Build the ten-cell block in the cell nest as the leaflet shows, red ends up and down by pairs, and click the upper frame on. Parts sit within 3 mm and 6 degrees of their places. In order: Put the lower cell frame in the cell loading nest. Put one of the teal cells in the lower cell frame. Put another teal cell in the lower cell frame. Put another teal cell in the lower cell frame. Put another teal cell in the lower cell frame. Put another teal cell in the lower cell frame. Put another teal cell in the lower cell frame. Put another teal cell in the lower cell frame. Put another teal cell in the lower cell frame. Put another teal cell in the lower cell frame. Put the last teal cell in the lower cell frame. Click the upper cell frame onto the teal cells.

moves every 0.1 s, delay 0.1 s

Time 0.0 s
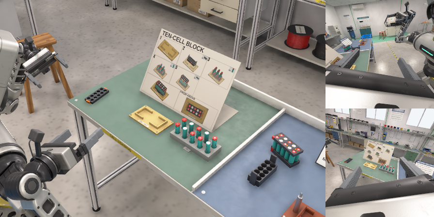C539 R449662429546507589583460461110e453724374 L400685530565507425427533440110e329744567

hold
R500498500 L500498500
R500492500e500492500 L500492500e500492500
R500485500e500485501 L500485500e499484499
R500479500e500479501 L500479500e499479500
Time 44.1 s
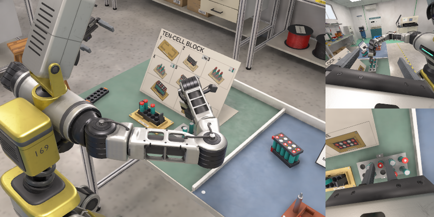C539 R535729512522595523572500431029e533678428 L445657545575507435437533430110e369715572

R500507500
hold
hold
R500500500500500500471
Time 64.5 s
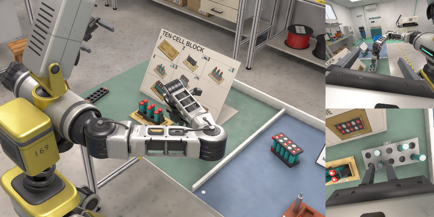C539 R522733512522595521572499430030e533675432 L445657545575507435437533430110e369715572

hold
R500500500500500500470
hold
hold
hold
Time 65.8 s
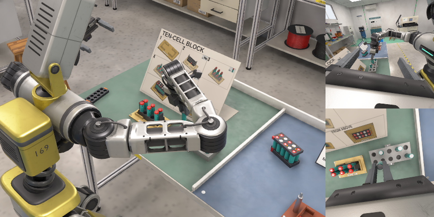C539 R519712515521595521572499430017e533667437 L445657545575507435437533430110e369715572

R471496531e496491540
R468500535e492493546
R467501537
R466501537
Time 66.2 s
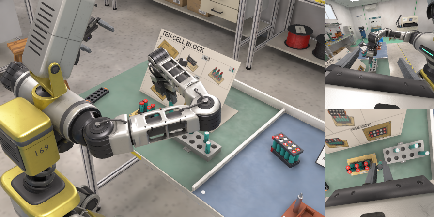C539 R507711528522595521571499430017e531664451 L445657545575507435437533430110e369715572

R467501535
R472501531
R476501526
R481501520
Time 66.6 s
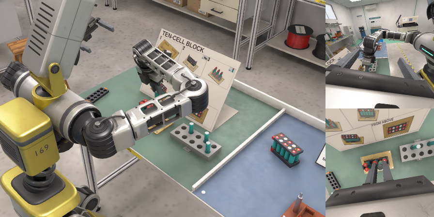C539 R493711544522595521572499430017e522663473 L445657545575507435437533430110e369715572

R485502516
R489504512
R491506510
R495504506
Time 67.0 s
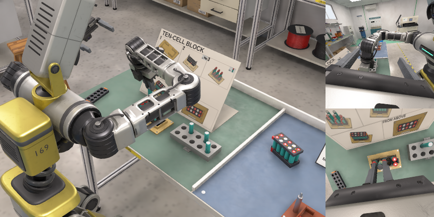C539 R488713549522595521572499430017e518664479 L445657545575507435437533430110e369715572

R498501502
R500500500
hold
R500502500
R500513500
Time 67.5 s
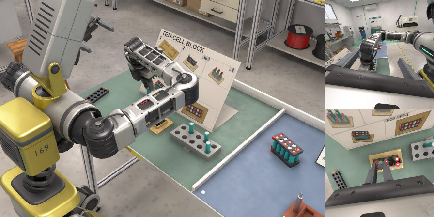C539 R487713551522595521572499430017e517664480 L445657545575507435437533430110e369715572

R500524500
R500527500
R500525500
R500522500
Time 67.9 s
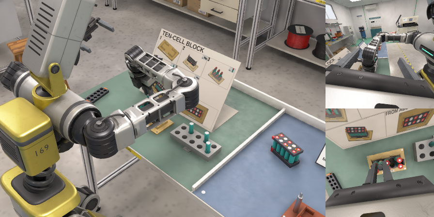C539 R487723551522595521572499430017e517668481 L445657545575507435437533430110e369715572

R500519499500500501510
R500510500
R500503500
hold
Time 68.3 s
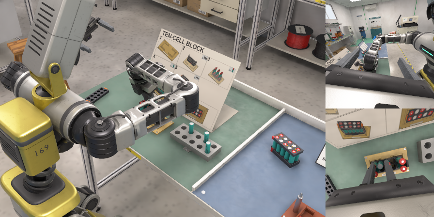C539 R487729551521595521572500430027e518673481 L445657545575507435437533430110e369715572

hold
R501489499
R505480496
R515484488
R527494480500500499500
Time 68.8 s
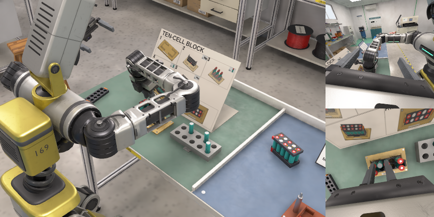C539 R488724549521595522572500430027e520670477 L445657545575507435437533430110e369715572

R537500473
R542503469e522499456
R543504467500500500500e519500454
R543504467501500500503e516501451
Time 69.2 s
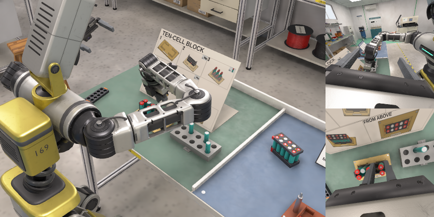C539 R505724537522595522572500430027e529670459 L445657545575507435437533430110e369715572

R543504467
R542503468500500499500
R536503473
R527503480
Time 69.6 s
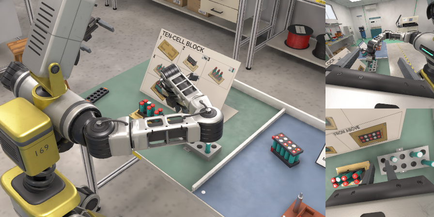C539 R521726524522595523572500430030e532671444 L445657545575507435437533430110e369715572

R514501489
hold
hold
R501500501
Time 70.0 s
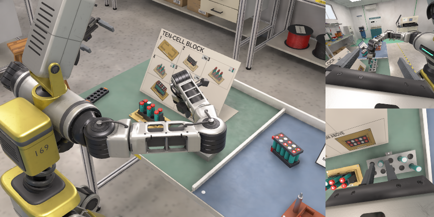C539 R528726519522595523572500430030e533672436 L445657545575507435437533430110e369715572

hold
R500501500
R500507500
R500513500
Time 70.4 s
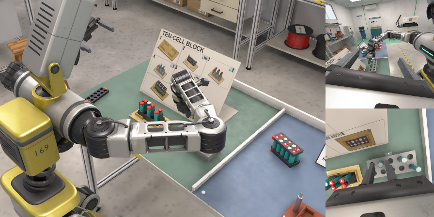C539 R529727519522595523572500430030e533672436 L445657545575507435437533430110e369715572

R500515500
R500513500
R500508500
R500503500
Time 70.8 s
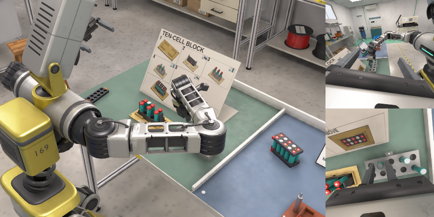C539 R529732519522595522572500430030e533674437 L445657545575507435437533430110e369715572

hold
R500499500500501500470
hold
hold
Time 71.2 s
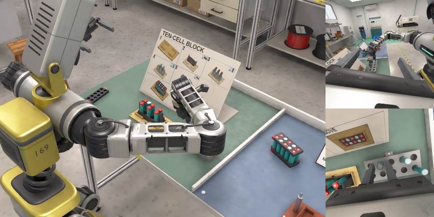C539 R529733519522595522571500430028e533674437 L445657545575507435437533430110e369715572

hold
R500498500
R500487500
R500474500
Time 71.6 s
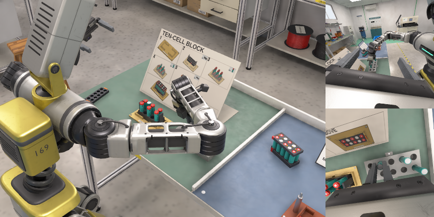C539 R529731519523595522571500430017e533674437 L445657545575507435437533430110e369715572

R500463500
R499458501e499480501
R491463506
R481473512
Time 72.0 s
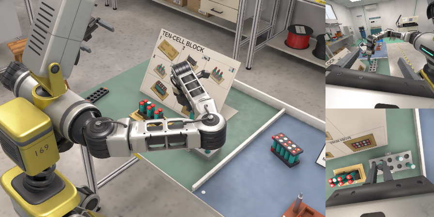C539 R528716519523595522571500429017e533668436 L445657545575507435437533430110e369715572

R470486518
R463496522
R459501525
R457501526
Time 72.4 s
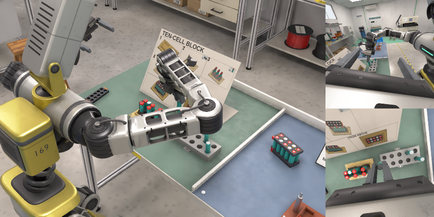C539 R514711528523595522571499429017e531664448 L445657545575507435437533430110e369715572

R456501527e487493540
R458501526501499501500
R463501522
R469501518
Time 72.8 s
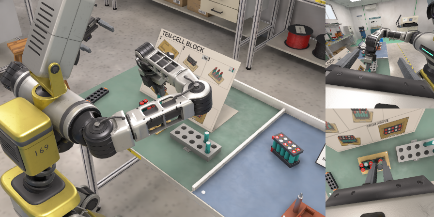C539 R496711539522595523571500430017e526662465 L445657545575507435437533430110e369715572

R475501515500500500500
R481501512
R485504509
R488506507
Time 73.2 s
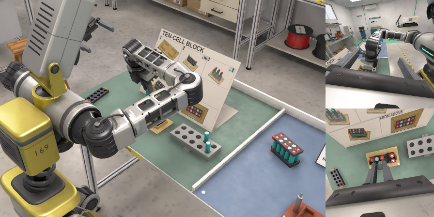C539 R485712545522595523571500430017e519661478 L445657545575507435437533430110e369715572

R493505504
hold
R500500500
hold
R500502500
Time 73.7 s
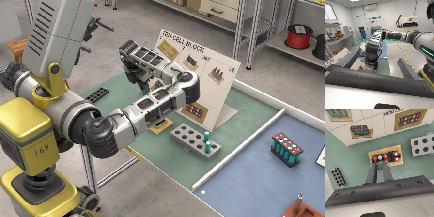C539 R483713547522595523571500430017e518662479 L445657545575507435437533430110e369715572

R500512500
R501524500
R501527501
R500525500
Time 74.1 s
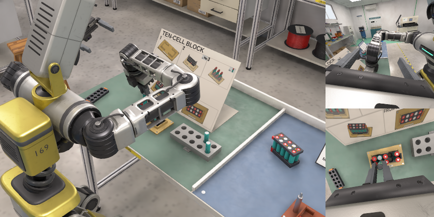C539 R483720547522595523571500430017e518666480 L445657545575507435437533430110e369715572

R499522500
R500518500499500499510
R500510500
R500503500500500500500
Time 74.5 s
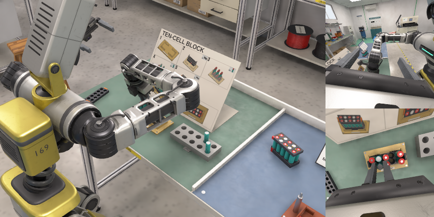C539 R483729547523595522571499430027e518670481 L445657545575507435437533430110e369715572

R500500500
hold
hold
R501490499
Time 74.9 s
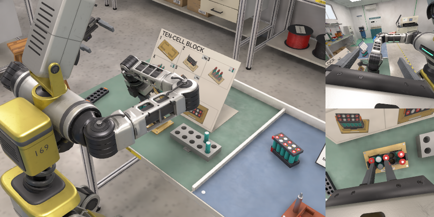C539 R483729547523595522571499430027e518670480 L445657545575507435437533430110e369715572

R504480497
R514484490
R525493483
R534499476
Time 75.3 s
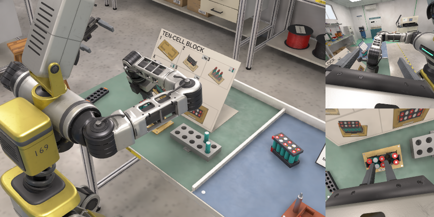C539 R487723544523595522571499430027e520667477 L445657546575507435437533430110e369715572

R540502472e522499457
R543503470e519500455
R543503471e516503454
R542503471500500500500e512504455
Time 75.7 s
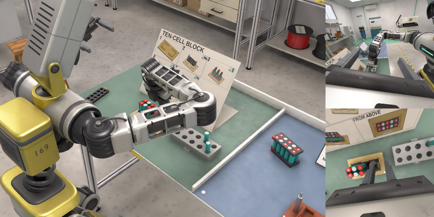C539 R505724532522595522571500430027e529667460 L445657545575507435437533430110e369715572

R542503470e509502453
R543503470
R543502470500500500503
R543502471
